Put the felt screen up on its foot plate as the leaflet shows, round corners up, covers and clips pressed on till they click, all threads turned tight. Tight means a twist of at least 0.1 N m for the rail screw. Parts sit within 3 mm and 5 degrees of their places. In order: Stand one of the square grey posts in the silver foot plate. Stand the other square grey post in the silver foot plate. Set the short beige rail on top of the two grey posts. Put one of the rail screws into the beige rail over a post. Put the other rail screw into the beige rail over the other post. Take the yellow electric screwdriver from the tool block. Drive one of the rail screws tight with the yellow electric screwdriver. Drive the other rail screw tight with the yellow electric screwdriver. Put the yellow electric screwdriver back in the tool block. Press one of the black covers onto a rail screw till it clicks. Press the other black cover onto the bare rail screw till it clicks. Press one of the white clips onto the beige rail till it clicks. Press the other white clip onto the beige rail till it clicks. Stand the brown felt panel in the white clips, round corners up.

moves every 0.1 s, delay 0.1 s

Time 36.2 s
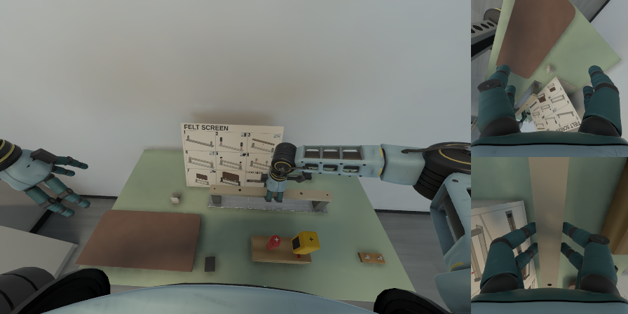C551 R535644321500600501495501400029t519477630i519523631m481523630r481477631e600561289 L397593300515598509447500585111t519566631i519434631m481434631r481566631e376564223

hold
R501505500
hold
hold
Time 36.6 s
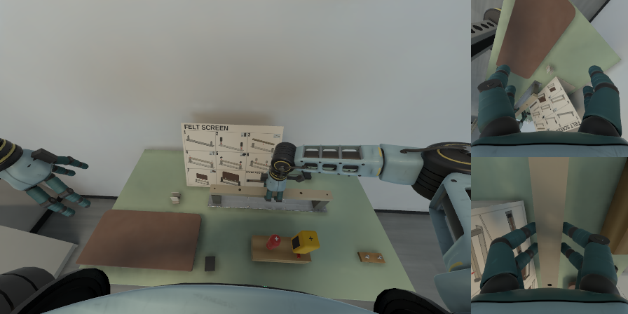C551 R535644322500600501495501400029t519477630i519523631m481523630r481477631e599561290 L397593300515598509447500585111t519566631i519434631m481434631r481566631e376564224

R502502499
R502500497
R502500498
hold
R502500499
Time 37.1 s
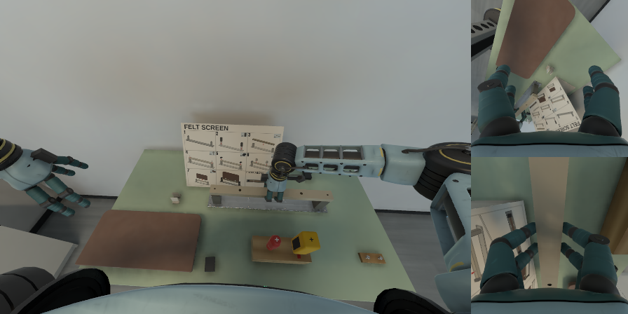C551 R536644321500600501495501400029t519477630i519523631m481523630r481477631e600561289 L397593300515598509447500585111t519566631i519434631m481434631r481566631e376564223

R502500500
R502500501
R502500502
R501500502
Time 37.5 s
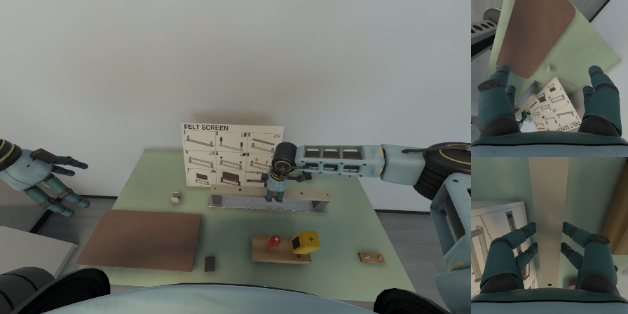C551 R536644322500600501495501400029t519477630i519523631m481523630r481477631e600561289 L397593300515598509447500585111t519566631i519434631m481434631r481566631e376564223

R500499502
hold
R498497499
R498498498
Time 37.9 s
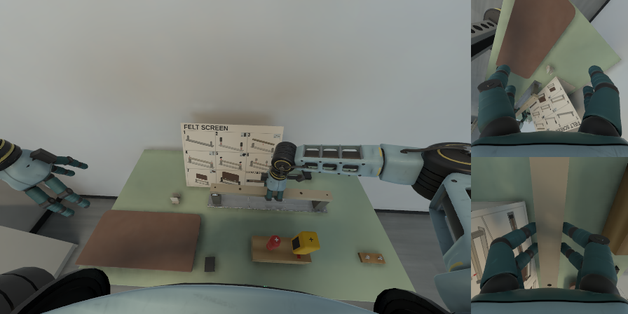C551 R535644322500600501494501400029t519477630i519523631m481522630r481477631e599561289 L397593300515598509447500585111t519566631i519434631m481434631r481566631e376564223

hold
R499499497
hold
R499499496
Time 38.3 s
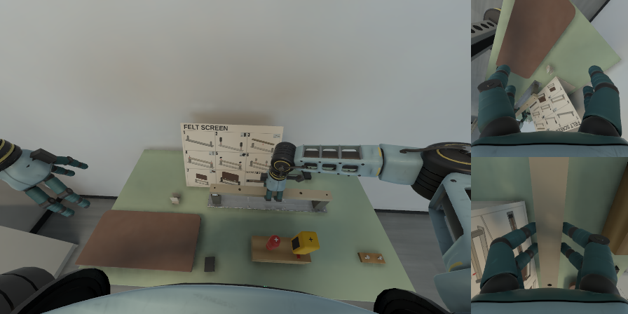C551 R535644322500600501494501400029t519477630i519523631m481523630r481477631e599561289 L397593300515598509447500585111t519566631i519434631m481434631r481566631e376564223

hold
R499499496
R499500496
R500501498
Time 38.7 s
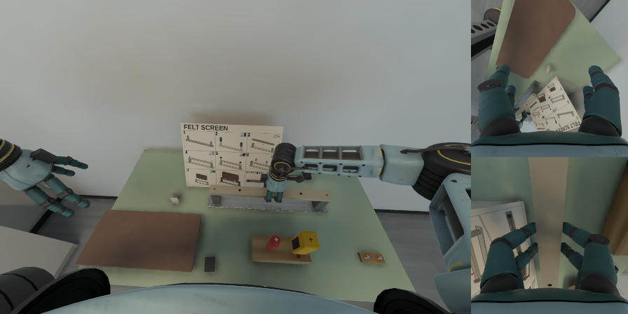C551 R535645321500600501495501400029t519477630i519523631m481523630r481477631e599561289 L397593300515598509447500585111t519566631i519434631m481434631r481566631e376564223

R500502500
R501501501
hold
R500500500
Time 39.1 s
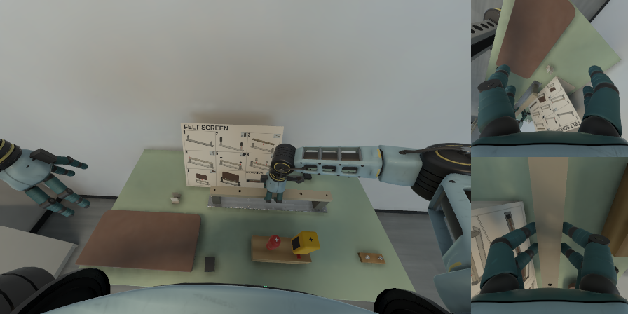C551 R535645322500600501495501400029t519477630i519523631m481523630r481477631e599562289 L397593300515598509447500585111t519566631i519434631m481434631r481566631e376564223

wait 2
R500501500t500517495i500473488m500473488r500527489
Rt500506498i500490497m500490497r500510497
Rt500499500i500501500m500501500r500499500
Rt500497500i500503500m500503500r500497500
Rt500495500i500504500m500504500r500495500
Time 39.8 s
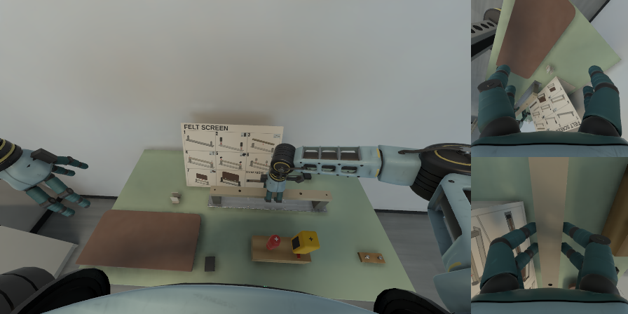C551 R535646322500600501495501400032t519476630i519525631m481525631r481476631e599562290 L397593300515598509447500585111t519566631i519434631m481434631r481566631e376564223

Rt500493500i500506500m500506500r500493500
R501500499t500495501i500506500m500506500
Ri500504500m500504500
Rm500501500
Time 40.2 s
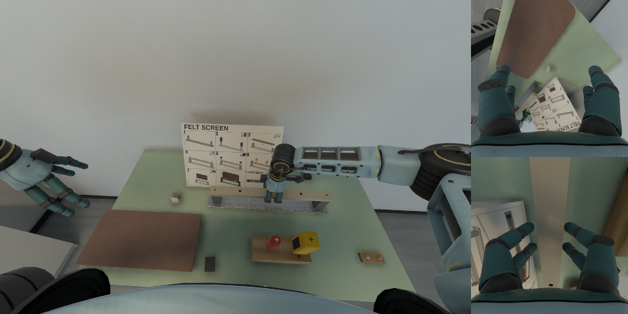C551 R535646322500600501495501400045t519469631i519530631m481531631r481470631e599562289 L397593300515598509447500585111t519566631i519434631m481434631r481566631e376564223

hold
hold
R501487499
R501475499e504486499
R501471499
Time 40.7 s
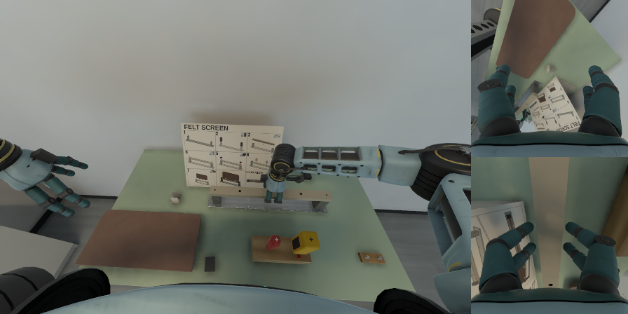C551 R535643322500600501495501400046t519469631i519531631m481531631r481469631e600560289 L397593300515598509447500585111t519566631i519434631m481434631r481566631e376564223

R501477498
R501486498
R501494499
hold
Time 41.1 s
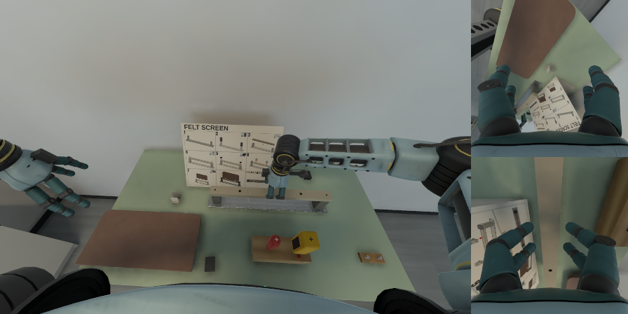C551 R535636322500600501495501400046t519469631i519531631m481531631r481469631e601557289 L397593300515598509447500585111t519566631i519434631m481434631r481566631e376564223

hold
hold
R518497493498506505500t500512500i500489500m500489500r500511500
R537494487496513510500i500488500
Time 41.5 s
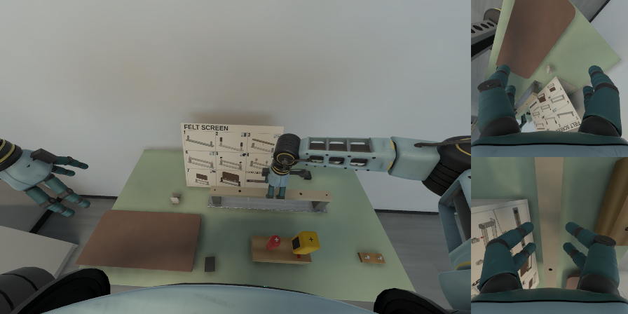C551 R536636321500600501494501400046t519469631i519531631m481531631r481469631e603557287 L397593300515598509447500585111t519566631i519434631m481434631r481566631e376564223

R555493481495519514500t500512500i500488500m500489500r500512500
R563494475495522516500i500495500m500496500r500504500
R566497471496523515500t500504500i500496500m500496500r500504500
R565500467498524513500i500496500m500496500r500504500
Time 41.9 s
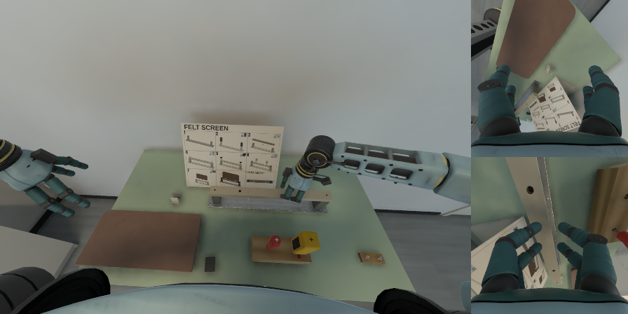C551 R554634315482598497472492404021t519482631i519520631m481520631r481480631e621557264 L397593300515598509447500585111t519566631i519434631m481434631r481566631e376564223

R563505465500524510500t500505498i500493498m500493498r500507498
R561509464501524508500t499500500i500498500m500497500r500503500
R559514462502523505500t500504499i500495499m500495499r500505499
R558517461503523503500t500498501i500501501m500501501r500499501e497493427
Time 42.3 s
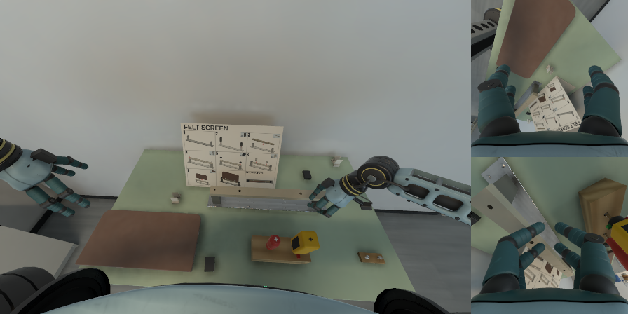C551 R574635304470595504449488415013t519486630i519515630m481515630r481485630e628556241 L397593300515598509447500585111t519566631i519434631m481434631r481566631e376564223

R557520460504522501500e491493432
R554521459505521499500e488493439
R553522457505520497500e484492446
R551522457505520496500e482492454
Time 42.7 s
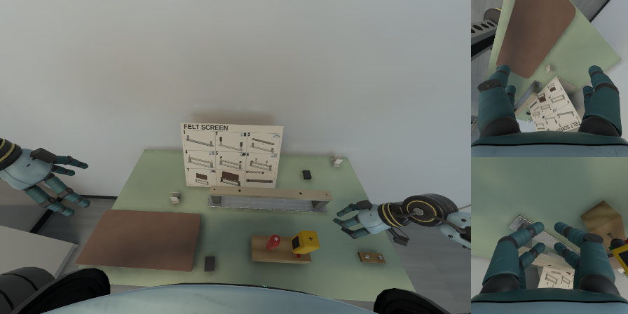C551 R595642291470594517427490432015t519484631i519515631m481515631r481485631e626553216 L397593300515598509447500585111t519566631i519434631m481434631r481566631e376564224

R548524459505519495500e483492462
R541525463504516494500e486496472
R528525475502511495500
R514523488
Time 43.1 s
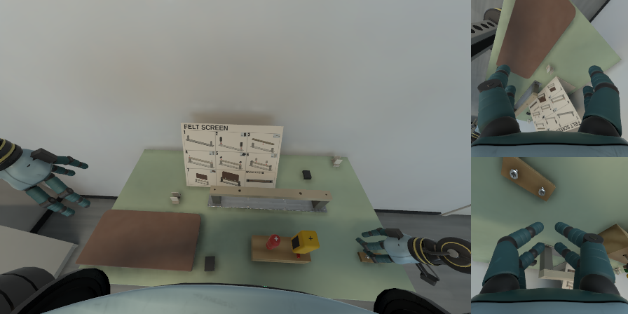C551 R613650277481594529413498450015t519484631i519516631m481516631r481484631e620551201 L397593300515598509447500585111t519566631i519434631m481434631r481566631e376564224

R505516496
hold
R500501499500500500500
hold
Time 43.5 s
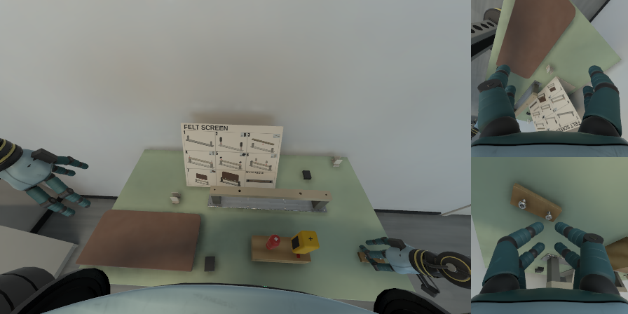C551 R616657273484594531411500455015t519484631i519516631m481516631r481484631e620552202 L397593300515598509447500585111t519566631i519434631m481434631r481566631e376564223

hold
R500500500
hold
hold
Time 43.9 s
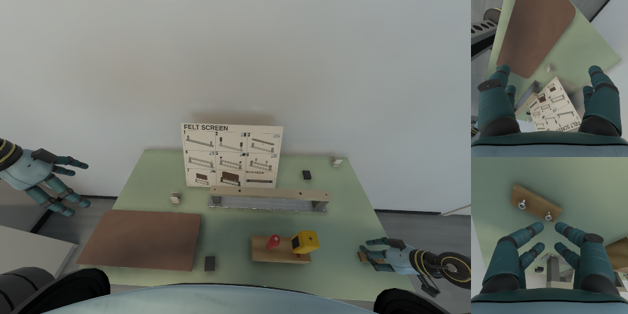C551 R616657273484594531411500455015t519484631i519516631m481516631r481484631e620552202 L397593300515598510447500585111t519566631i519434631m481434631r481566631e376564224

hold
hold
R499500500
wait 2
R500500500
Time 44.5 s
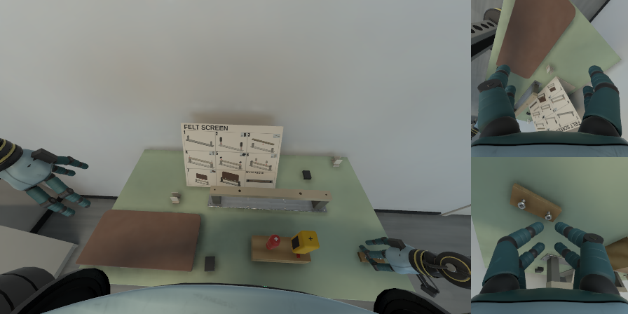C551 R616657273484594531411500455015t519484631i519516631m481516631r481484631e620552202 L397593300515598509447500585111t519566631i519434631m481434631r481566631e376564224

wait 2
R501507500
R501513501
R501516501500500499500e507500517
R500514500e508497518
